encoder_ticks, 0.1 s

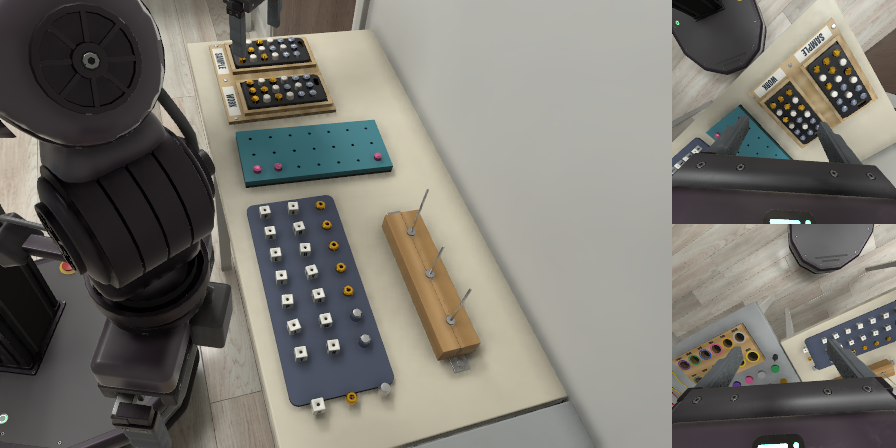R joints -20 126 25 119 -73 29 138, 405 -325 258, 0 0 -100, 0 100 0, 110. L joints 115 69 -119 128 -80 3 123, 367 279 143, 1 0 -100, 40 92 0, 90. Torso joints 731. Base. Camera 496 -490 693, 4 60 -80, 99 8 12
1824,3478,2332,3406,1218,2380,3616,110,3355,2836,694,3503,1137,2082,3449,90,731,0,0,2048

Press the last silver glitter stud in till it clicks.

1822,3479,2332,3405,1219,2378,3616,110,3353,2834,694,3500,1137,2086,3448,109,731,0,0,2048
